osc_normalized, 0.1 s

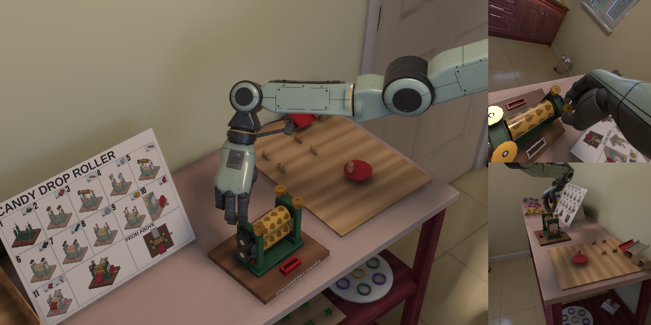R 608 439 171, 0 0 -100, -44 90 0, 16, tips 19 39 148, 31 74 150, 8 73 149, -13 49 76. Base. Camera -198 1321 1358, 51 -56 -66, -74 -67 0

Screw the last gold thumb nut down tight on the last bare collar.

[0.001, -0.007, -0.001, 0.001, 0.001, -0.068, 0.99, 0.000, 0.000, 0.000, -0.005, -0.007, -0.001, 0.000, 0.000, 0.000, 0.000, 0.000, -0.009, 0.000, 0.000, 0.000]
